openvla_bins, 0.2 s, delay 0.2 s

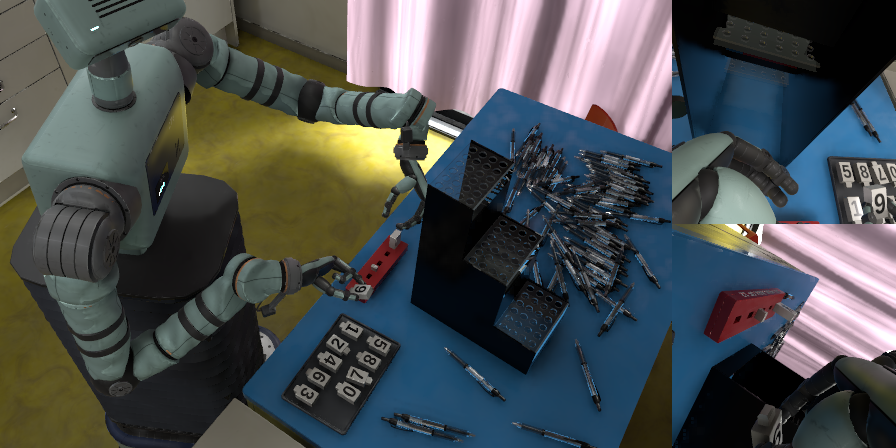R 39 121 1180, 87 49 -4, 42 -69 59, 10, tips 13 24 104, 13 55 105, 5 38 53. L 111 -10 1208, -62 78 0, -77 -61 -21, 25, tips 13 -21 105, 18 -58 105, 4 -58 105. Base. Camera 1081, -1 -65 -76

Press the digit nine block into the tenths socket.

135 103 139 120 134 113 0 128 128 128 128 128 128 128 128 128 128 132 128 137 109 138 79 128 128 128 128 128 128 128 128 128 128 128 128
